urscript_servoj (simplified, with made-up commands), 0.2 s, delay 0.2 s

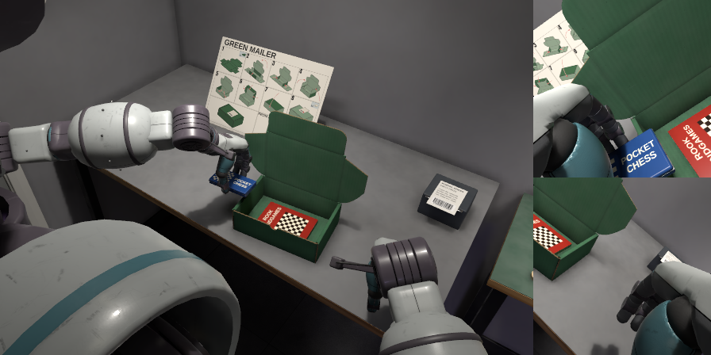R joints 17 51 -22 127 35 -72 29, 534 -250 141, 0 0 -100, 97 25 0, 60, tips 21 17 153, 30 98 154, 6 98 154. L joints 45 49 -52 115 26 -77 61, 634 206 130, 0 -1 -100, -100 -10 0, 52, tips 22 -20 153, 30 -93 155, 6 -93 155. Torso joints 562. Base. Camera -34 -365 900, 62 43 -66, 58 -81 2
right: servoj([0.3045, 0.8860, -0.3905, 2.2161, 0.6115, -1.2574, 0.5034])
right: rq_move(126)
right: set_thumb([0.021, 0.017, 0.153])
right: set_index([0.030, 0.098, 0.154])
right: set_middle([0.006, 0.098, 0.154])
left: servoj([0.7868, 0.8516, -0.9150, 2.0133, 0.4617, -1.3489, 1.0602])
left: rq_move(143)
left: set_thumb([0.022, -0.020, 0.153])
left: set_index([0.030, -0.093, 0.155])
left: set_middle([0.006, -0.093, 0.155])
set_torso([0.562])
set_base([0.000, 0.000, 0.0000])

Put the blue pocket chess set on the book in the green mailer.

right: servoj([0.3030, 0.8861, -0.3900, 2.2165, 0.6114, -1.2557, 0.5038])
right: rq_move(125)
right: set_thumb([0.021, 0.018, 0.153])
right: set_middle([0.005, 0.099, 0.154])
left: servoj([0.8572, 0.6396, -0.9921, 1.9415, 0.3643, -1.4905, 1.1306])
left: rq_move(175)
left: set_thumb([0.023, -0.040, 0.150])
left: set_index([0.030, -0.080, 0.152])
left: set_middle([0.006, -0.086, 0.153])
set_base([0.000, 0.000, -0.0001])
